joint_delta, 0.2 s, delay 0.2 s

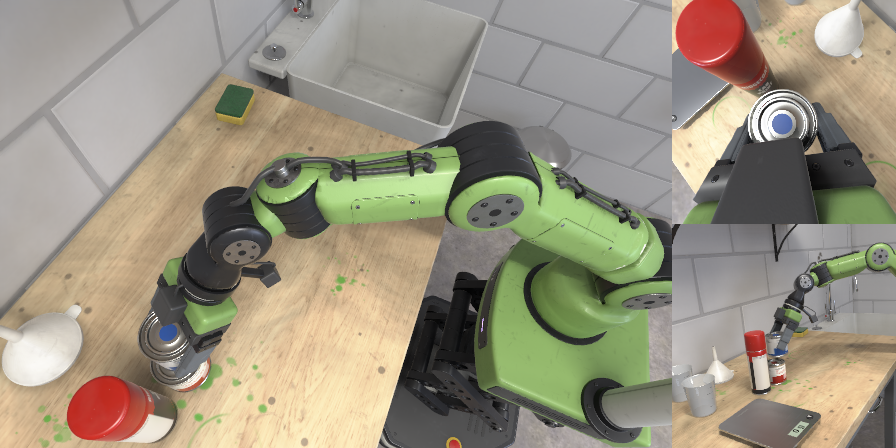R joints -19 55 7 58 -17 39 -22, 568 329 1035, 29 47 -83, 85 -52 0, 77. Torso joints 250. Camera 358 382 1578, 13 -50 -86, -92 -38 8

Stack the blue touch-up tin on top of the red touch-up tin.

R482540501459512497502487
